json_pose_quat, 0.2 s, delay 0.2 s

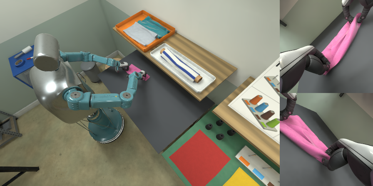R 606 -123 23, 8 3 -100, 94 33 9, 3, tips 17 43 120, 21 58 123, 4 63 123. L 545 79 15, 3 -1 -100, -100 1 -3, 0, tips 14 -49 121, 20 -56 125, 4 -54 124. Base. Camera 230 -808 1073, 21 47 -86, 79 -60 -13
{"right": {"position": [0.606, -0.123, 0.023], "rotation": [0.024, 0.575, 0.817, 0.037], "gripper": 0.003, "thumb": [0.017, 0.043, 0.120], "index": [0.021, 0.058, 0.123], "middle": [0.004, 0.063, 0.123]}, "left": {"position": [0.545, 0.079, 0.015], "rotation": [0.009, -0.703, 0.711, -0.014], "gripper": 0.000, "thumb": [0.014, -0.049, 0.121], "index": [0.020, -0.056, 0.125], "middle": [0.004, -0.054, 0.124]}, "base": [0.000, 0.000, 0.000]}

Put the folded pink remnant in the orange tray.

{"right": {"position": [0.609, -0.123, 0.022], "gripper": 0.000, "thumb": [0.018, 0.055, 0.116], "index": [0.021, 0.047, 0.120], "middle": [0.004, 0.057, 0.122]}, "left": {"position": [0.544, 0.080, 0.011], "rotation": [0.008, -0.704, 0.710, -0.010], "thumb": [0.019, -0.070, 0.110], "index": [0.020, -0.036, 0.116], "middle": [0.005, -0.047, 0.120]}}
